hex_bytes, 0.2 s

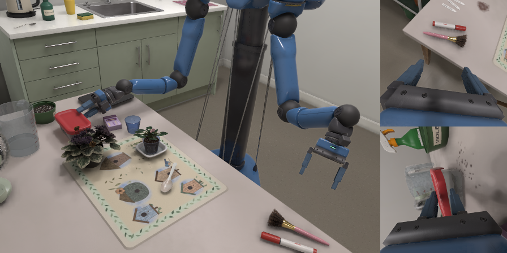R -433 694 1157, -72 31 -61, 24 95 20, 31. L 449 652 748, -38 78 -49, -87 -11 49, 94. Camera 760, 3 54 84, 100 -5 0

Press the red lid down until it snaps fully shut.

7FE8057B8800800800AAF800800800800800800000
